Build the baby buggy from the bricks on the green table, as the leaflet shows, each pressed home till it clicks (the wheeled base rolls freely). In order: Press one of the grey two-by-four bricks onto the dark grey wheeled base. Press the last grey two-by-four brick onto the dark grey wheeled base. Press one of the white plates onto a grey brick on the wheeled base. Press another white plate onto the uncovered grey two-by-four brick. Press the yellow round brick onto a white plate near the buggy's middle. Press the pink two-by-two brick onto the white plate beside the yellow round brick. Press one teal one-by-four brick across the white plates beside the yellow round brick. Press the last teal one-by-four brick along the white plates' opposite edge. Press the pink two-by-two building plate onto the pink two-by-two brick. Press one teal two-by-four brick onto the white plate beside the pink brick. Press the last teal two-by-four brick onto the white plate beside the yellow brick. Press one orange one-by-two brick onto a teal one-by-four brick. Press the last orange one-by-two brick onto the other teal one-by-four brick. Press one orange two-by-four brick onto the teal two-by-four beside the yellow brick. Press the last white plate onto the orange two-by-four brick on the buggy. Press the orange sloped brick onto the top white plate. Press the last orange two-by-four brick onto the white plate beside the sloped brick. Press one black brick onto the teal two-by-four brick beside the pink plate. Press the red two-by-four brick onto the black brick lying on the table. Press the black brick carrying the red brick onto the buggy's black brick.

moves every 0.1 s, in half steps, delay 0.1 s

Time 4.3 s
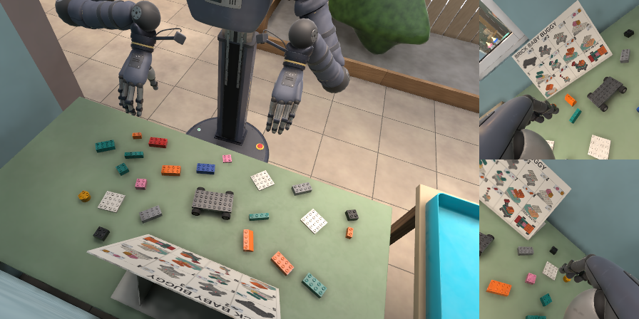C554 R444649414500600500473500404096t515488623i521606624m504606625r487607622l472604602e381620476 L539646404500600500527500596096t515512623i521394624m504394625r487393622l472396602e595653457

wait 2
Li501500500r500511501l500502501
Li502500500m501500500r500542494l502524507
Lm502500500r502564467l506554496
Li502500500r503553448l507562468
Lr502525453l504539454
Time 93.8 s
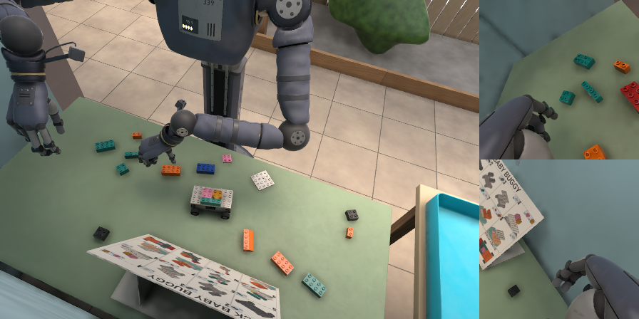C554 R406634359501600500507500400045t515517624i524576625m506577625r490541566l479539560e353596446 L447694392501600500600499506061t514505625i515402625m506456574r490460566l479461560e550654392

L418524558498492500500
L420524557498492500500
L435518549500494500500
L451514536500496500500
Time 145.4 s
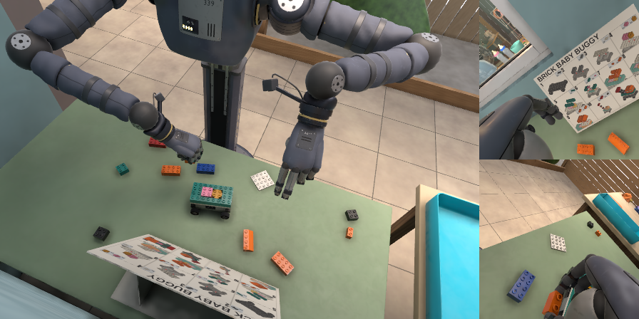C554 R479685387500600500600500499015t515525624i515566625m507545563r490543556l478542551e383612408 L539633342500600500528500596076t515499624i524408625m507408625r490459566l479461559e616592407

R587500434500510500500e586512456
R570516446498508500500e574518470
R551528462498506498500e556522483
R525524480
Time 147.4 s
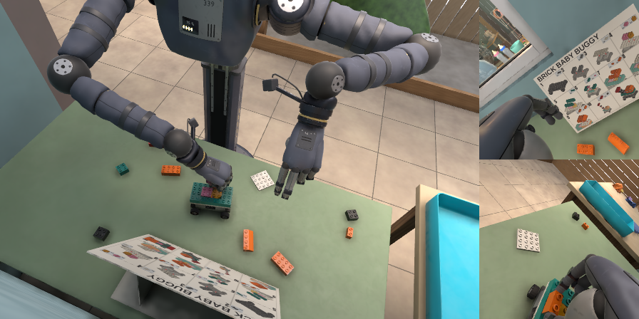C554 R500692370501600499600499491015t515525624i515566625m507545563r490543556l478542551e406619399 L539633342500600500528500596076t515499624i524408625m507408625r490459566l479461559e616593407

R498514500t501523493i504477492
R498514502
hold
hold
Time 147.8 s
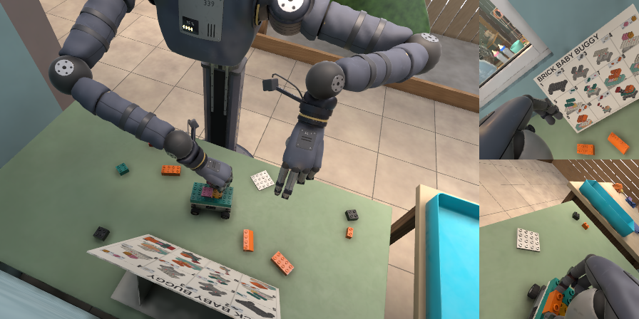C554 R501693370501600499600499491015t515526624i515566625m507545563r490543556l478542551e406620399 L539633343500600500528500596076t515499624i524408625m507408625r490459566l479461559e616593407

hold
R496504501t501512498i502488497 L506524489500490500500t500490500i500509500m500509500
R496496501t500499500i500499500 L515548479500480500500t500487500i500512500m500512500
R498496500t500499500i500501500 L524570472500472500500t500487500i500512500m500512500
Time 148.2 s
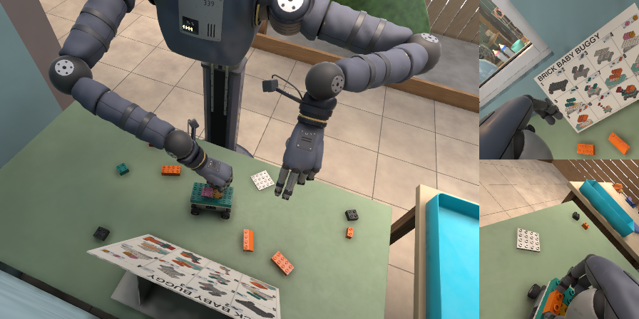C554 R501693370501600499600499491015t515526624i515566625m507545563r490543556l478542551e406620399 L539634342500600500527500596076t515499624i524408625m507408625r490459566l479461559e616593407

R500494500t500498500i500503500 L529582467500466500500t500489500i500510500m500511500
R500488502t500497500i500504500 L529588467500464500500t500491500i499505500m500504500r500500499e487528482
R500480500t500493500i500509500m500499503r500499502l500499501 L529590467500464498500t499500500i500503500m500502500r500501500
R500474500t500494500i500507500m500499506r500497503l500500503 L529588467500464498500t500501500i500501500m500501500
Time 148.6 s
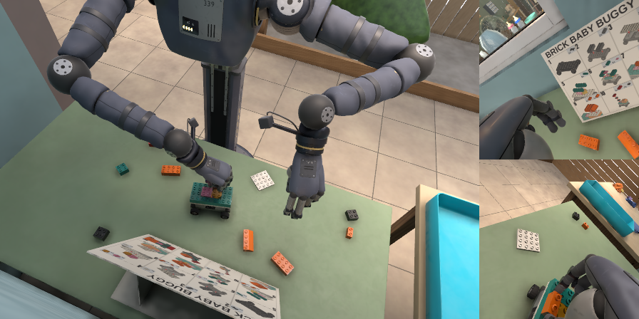C554 R500691371500600499600500491020t515523624i515569626m507545563r490543556l478542551e406619399 L545652335499600501502499600043t515482624i524424625m507424625r490459566l479461559e614598404

R498468500t500496500r500499505l500499504 L529592467500464500500t501487498i499509499m500509499r500500499l500499499
R484456502500508500500t500499500m500500506r500499503 L529590467498464500500t500498500i500502500m500502500r500499500l500499500
R467446507502516500500m500500506r500501505l501498505e456458503 L531590467500464498500t501490498i500505499m500504499r500500499
R441436513502522500500r500499505l501498503 L531588469500462498500t499505501i501496501m500497501r500500501l500500501
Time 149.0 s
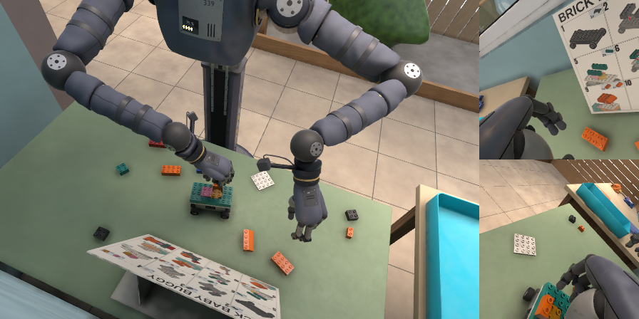C554 R500686371500600499600499491028t515517624i515576626m507544568r490541560l478541554e403615398 L551669329499600501478499598034t515477624i523428625m507428625r490460565l479461559e610608400

R422432518500528500500r500499505l501499503 L536586472498462498500
R410432520500530500500 L548582482498464500500i500497500
R410434522502530500500l500500501 L560574495500464500500t500503500
R410434520502530502500l500500501 L575558510500464498500e501508508
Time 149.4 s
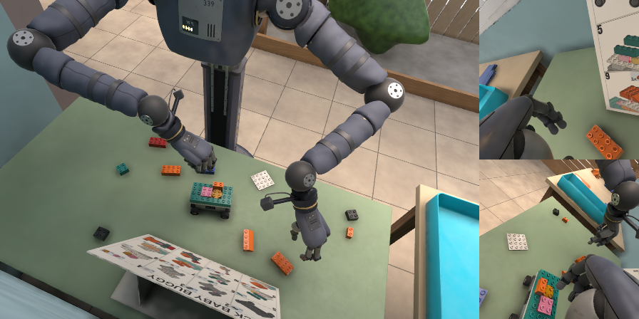C554 R484670374501600499595499470028t515517624i515576626m507544574r490540566l479539559e386605404 L560690322500600500450500586038t515479624i524426626m507426625r490460566l478461560e604618398

R410436520500530502500 L583544523500464498500
R408436521500530500500 L588526535500464500500
R408436523502528500500 L588514545500464500500
R408434521502528500500e438454583 L587504549500464500500
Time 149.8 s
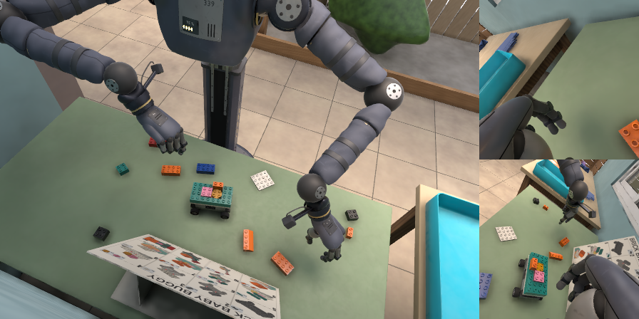C554 R464656378500600499586499450028t515517624i515576626m507544574r490540566l478539559e368597418 L577701326500600501428499570040t515481624i524426625m507426625r490460566l478461560e606618401

R408436521502530502500e443456588 L587500551500464500500
R410436520500530502500e450462593 L587500551500462500500
R412438520500528500500e460468593 L585502549500464498500e514478512
R426448516502524500500 L571502541500470498500e517470518
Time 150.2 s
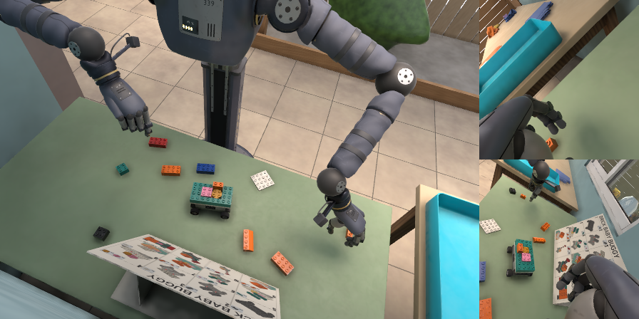C554 R445642383500600499573499432028t515517624i515576626m507544574r490540566l479539559e356588438 L596701337499600500412499548040t515481624i524426625m507426625r490460566l478461560e612611407

R443462511502518502500 L552500532500478500500
R468478505500510502500 L529500516
L509502505502496500500
hold
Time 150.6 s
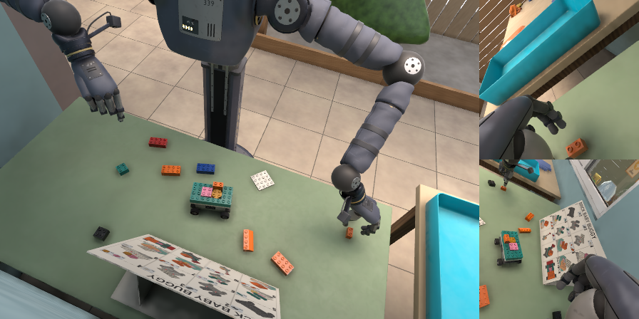C554 R432634386500600499563499422028t515517624i515576626m507544574r490540566l479539559e351585452 L608701344500600499405500533040t515481624i524426625m507426625r490460566l478461560e615606409

hold
L500518500t500496500i500503500m500505499
L500536500t500495500i500504500m500505499
L500544500m500505500
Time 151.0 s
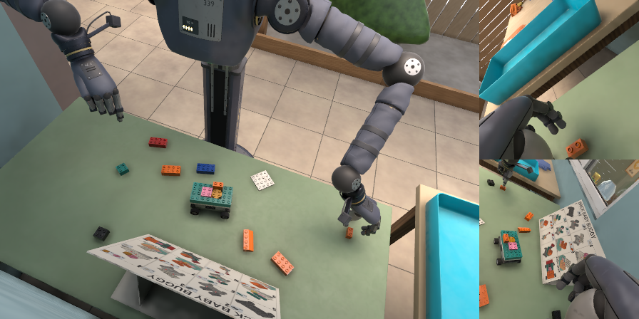C554 R432634385500600499563500422028t515517624i515576626m507544574r490540566l479539560e351585452 L608702344500600500405500532040t515481624i524426625m507426625r490460566l478461560e614607409

L500540498t500496500i500504500m500504500
L500528500t500497500i500504500m500504500
L500512500t500497500m500505500
L500502500t500496500i500504500m500504500
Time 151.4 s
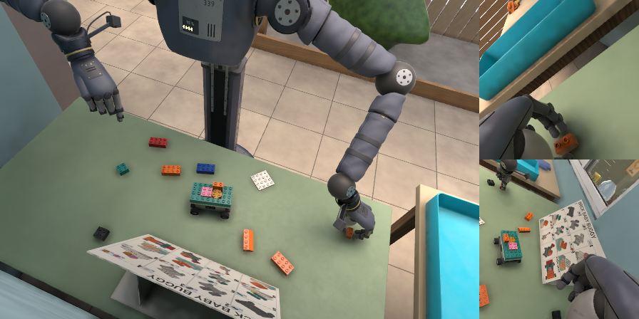C554 R432634385500600499563500422028t515517624i515576626m507544574r490540566l479539560e351585451 L608711344500600501405500532028t515475624i524432625m507433625r490460566l478461560e612613408

L498500500t500496500i500504500m500504500
Lt500496500m500505500
Lt500496500i500504500
Lt500496500i500504500m500504500
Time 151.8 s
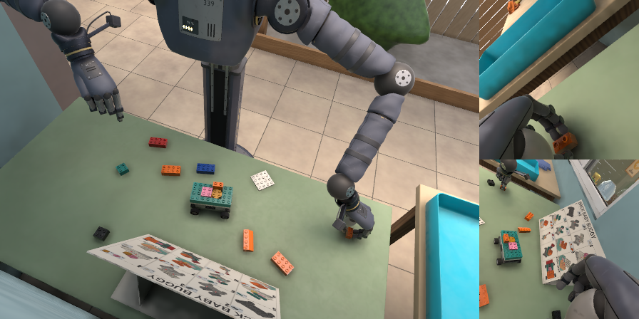C554 R432634386500600499563500422028t515517624i515576626m507544574r490540566l479539559e351585451 L608712344500600500405500532020t515471624i524436625m507437625r490460566l478461560e612613408

Lt500496500i500504500m500505500
Lt500501500i500504500m499500500
Lt500499500i500499500m500501500
Lt500491497i499502499m500503498r500500499l501500499
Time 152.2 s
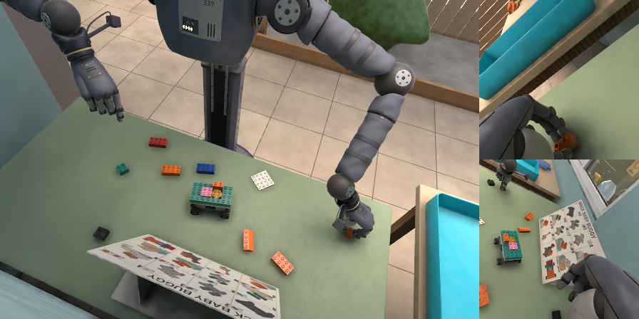C554 R432634386500600499563500422028t515517624i515576626m507544574r490540566l479539560e351585451 L608712344500600500405500532013t515469625i524440625m507441626r490460566l478461560e612613408

Lt501482495i499505498m500508497r500500497l501500497
L500496500t502479493i498509497m499510496
L500474500t502481494r500500497
L496450501498504500500i499510497m499511495r500500497l501500498
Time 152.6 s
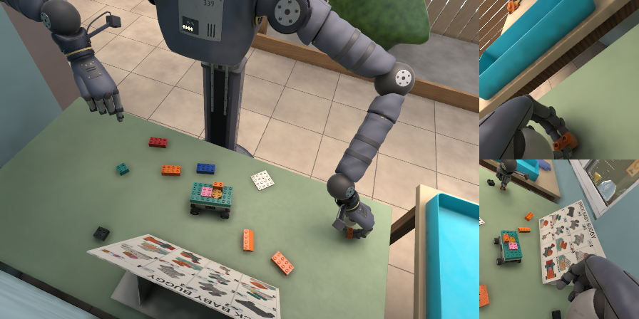C554 R432634386500600499563500422028t515517624i515576626m507544574r490540566l479539560e351585451 L608712344500600500405500532011t515466624i523440625m507441625r490460564l479461558e612613408

L468438505500514500500l501500498
L435442510500526500500r500500497l500500498
L411454512500534500500r500500497l500500498
L401468514500536500500
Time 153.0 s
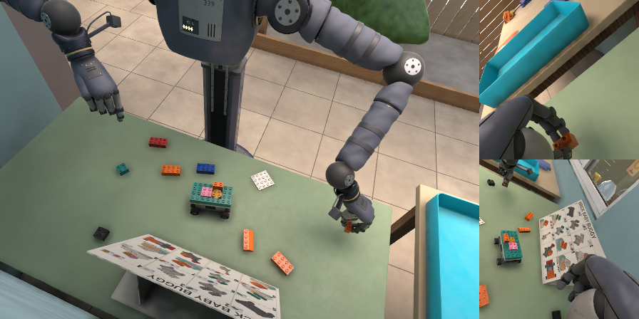C554 R432634386500600499563500422028t515517624i515576626m507544574r490540566l479539560e351585451 L601700345500600500409500542010t515466624i524440625m506442626r490460561l479461555e615605410

L399476512500534500500r500499497l500499498
L399478512500534500500
L397478514500534500500
L399478514500536502500r499499499l500499499e485522484
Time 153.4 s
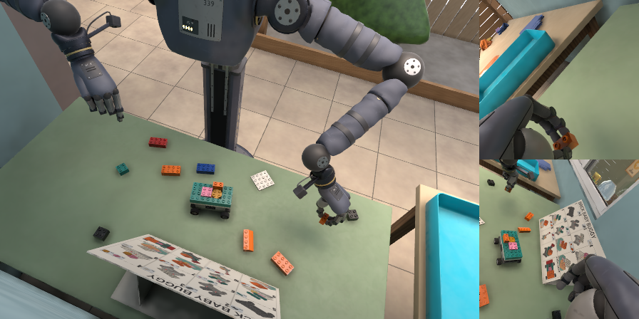C554 R432634386500600499563500422028t515517624i515576626m507544574r490540566l479539560e351585451 L579694347501600500423501564010t515467624i524441625m506442626r490459558l479460553e614607409

L399478514500536502500
L399478514502534500500
L397480516502534500500r500499499l500499499
L397480514500536500500
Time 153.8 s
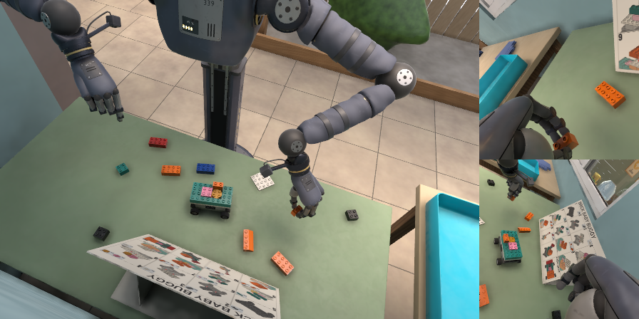C554 R432634386500600499563500422028t515517624i515576626m507544574r490540566l479539560e351585451 L560689350500600500439500580010t515467624i524441625m506442626r490459557l478459552e611613406

L397480514500536502500
L397480514500534502500e460540468
L399482514500534500500
L397482512500534500500
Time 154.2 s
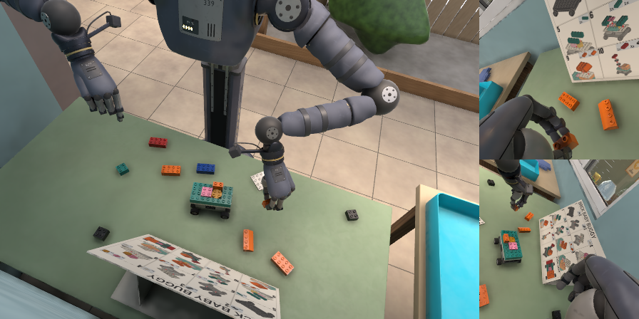C554 R432634386500600499563500422028t515517624i515576626m507544574r490540566l479539560e351585451 L535684354500600500465500594010t515467624i524441625m506442626r490458556l478458551e603623400

L397486514500534500500
L397488514500536500500
L397500514500536502500e438534465
L405514513500532502500e441530471
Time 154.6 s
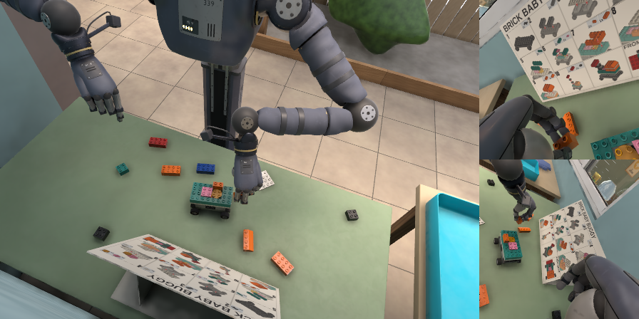C554 R432634386500600499563500422028t515517624i515576626m507544574r490540566l479539560e351585451 L513681356501600500490500600010t515467624i524441625m506442626r490458556l478458551e591632393

L439532510500524500500
L472542504500514500500
L494532503500506502500
hold
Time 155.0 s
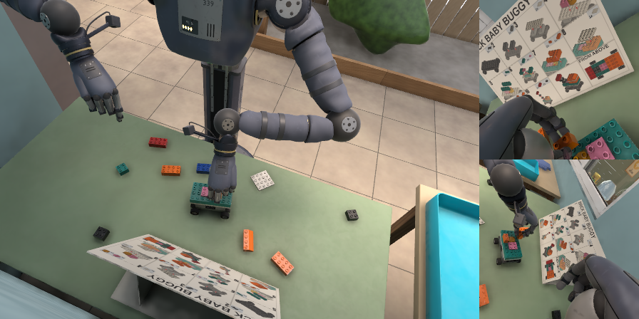C554 R432634385500600499563500422028t515517624i515576626m507544574r490540566l479539560e351585451 L499687358501600500509500600010t515467624i524441625m506442626r490458556l478458551e582638389

hold
L500500500
L500502500500502500500
L500508498498510498500
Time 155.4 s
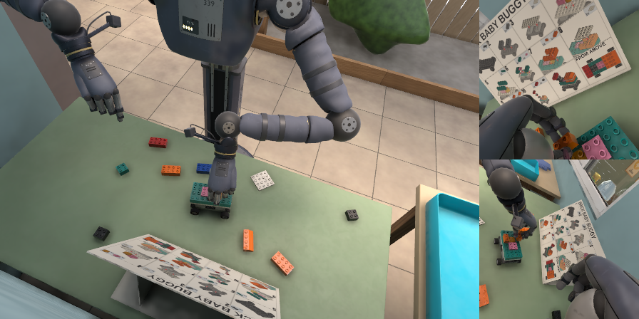C554 R432634386500600499563500422028t515517624i515576626m507544574r490540566l479539560e351585451 L499688358500600500509500600010t515467624i524441625m506442626r490458556l478458551e583638390

L502512498497516496500
L502510498498512498500
L500508498
L500510500
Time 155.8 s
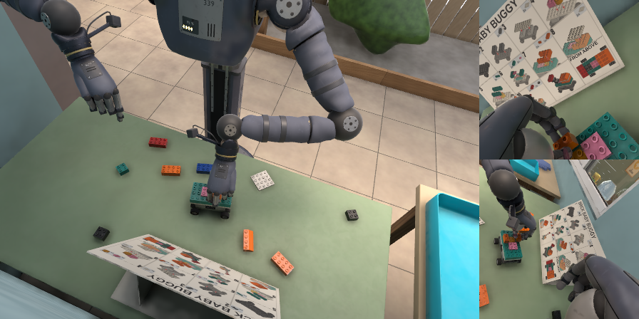C554 R432634386500600499563500422028t515517624i515576626m507544574r490540566l479539560e351585451 L499690358501600499517501598010t515467624i524441625m506442626r490458556l478458551e584637390

L500510502
L500506500
L500504500
hold
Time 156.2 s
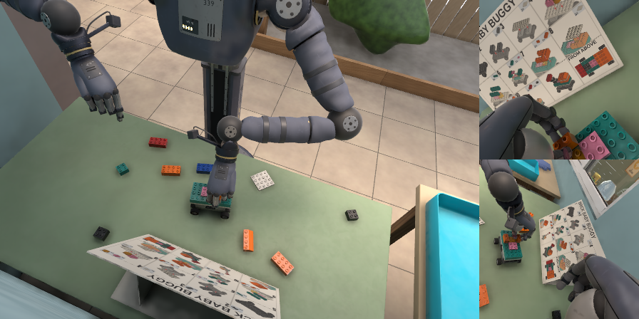C554 R432634386500600499563500422028t515517624i515576626m507544574r490540566l479539560e351585451 L499692358501600498518502598010t516467624i524441625m506442625r490458556l478458551e584638391

hold
L502508500t503471487i497514494m499515492r500499500
L502510500t505463481i496519492m499520489
L502512500t505462480
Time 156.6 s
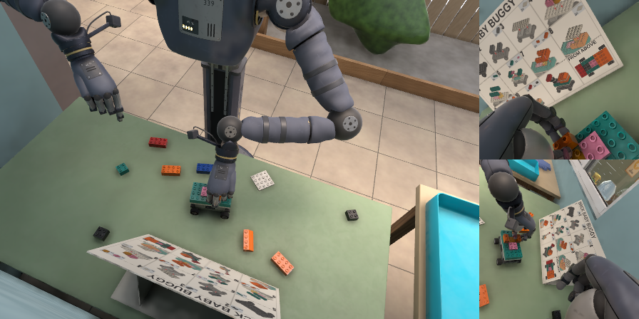C554 R432634386500600499563500422028t515517624i515576626m507544574r490540566l479539560e351585451 L499692358501600498518502598010t516467624i524441625m506442625r490458556l478458551e584638391

L500512500t505462480i497520491m499520488
Lm501520489
hold
hold
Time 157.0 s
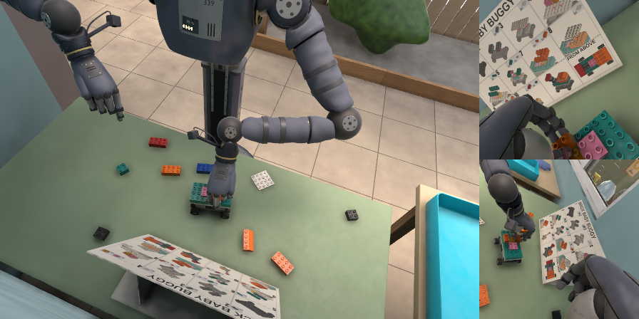C554 R432633386500600499563500422028t515517624i515576626m507544574r490540566l479539560e351585451 L499693358501600498518502598009t515466624i523441625m505443625r490457556l478458551e584638391

hold
hold
L502502500t503471488i497514495m499514493
L502496500t501491498i499504499m500504499
